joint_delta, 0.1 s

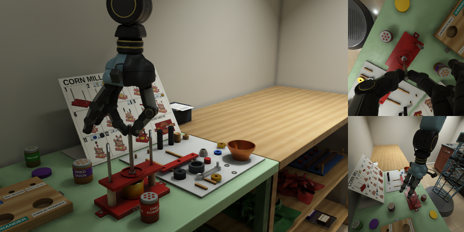R joints 17 51 12 108 -22 21 2, 694 -80 194, 5 2 -100, 99 15 5, 3, tips 0 -14 175, 30 95 176, 0 12 178, -30 103 174. Torso joints 810. Camera 320 546 431, 37 -89 -28, -92 -38 -1

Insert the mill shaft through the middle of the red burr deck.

R500500500500500500500497t500499500i500500500m500499500r500501500
